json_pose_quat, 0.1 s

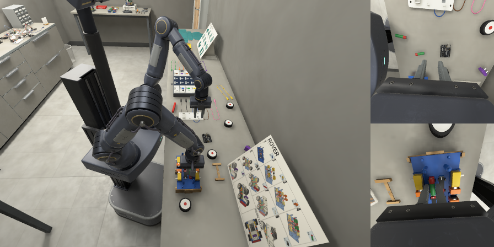R 402 -97 62, 0 -1 -100, -94 -33 0, 17. L 362 191 192, 0 0 -100, 95 32 0, 30. Base. Camera 467 -528 853, -17 68 -71, 96 29 4
{"right": {"position": [0.402, -0.097, 0.062], "rotation": [0.002, 0.816, -0.578, 0.003], "gripper": 0.017}, "left": {"position": [0.362, 0.191, 0.192], "rotation": [0.001, 0.584, 0.812, -0.001], "gripper": 0.030}, "base": [0.000, 0.000, 0.000]}

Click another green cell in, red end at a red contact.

{"right": {"position": [0.401, -0.099, 0.092], "rotation": [0.002, 0.813, -0.582, 0.003], "gripper": 0.028}, "left": {"position": [0.362, 0.191, 0.191], "rotation": [0.002, 0.584, 0.812, -0.002]}, "base": [0.000, 0.000, -0.001]}
